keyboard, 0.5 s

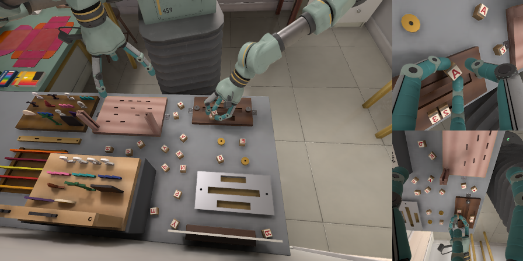R -232 360 397, 0 100 0, 50 0 87, 142, tips 0 -82 147, 71 41 147, -71 41 147. L 27 566 392, -48 86 -17, -85 -51 -16, 26, tips 0 21 146, 18 -10 146, -19 -10 147. Base. Camera 640, -6 87 49, 100 7 0

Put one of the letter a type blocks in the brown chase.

L> d14 f5 w13 k3 e15 j3 x15 middle 1 -1 -1
